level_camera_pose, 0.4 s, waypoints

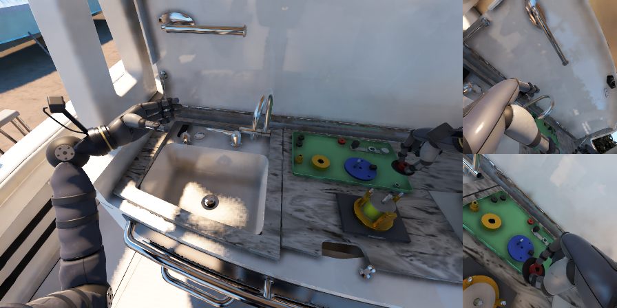R 444 394 350, 1 100 0, 6 0 100, 9, tips 16 30 124, 15 63 125, 7 45 63, -10 43 56, -22 42 51. L -145 286 410, 100 -7 2, 1 -7 -100, 96, tips 15 12 123, 21 -106 124, 4 -106 125, -13 -107 122, -28 -104 102. Base. Camera 543, 0 72 70, 100 0 0
R611598337501600500506500600009t500500500i500500500m500500500r500500500l500500500 L464572352600493502501493400096t500500500i500500500m500500500r500500500l500500500 B500500500

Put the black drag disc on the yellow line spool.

R599597322500600499500501600000t501515495i502487497m500500501
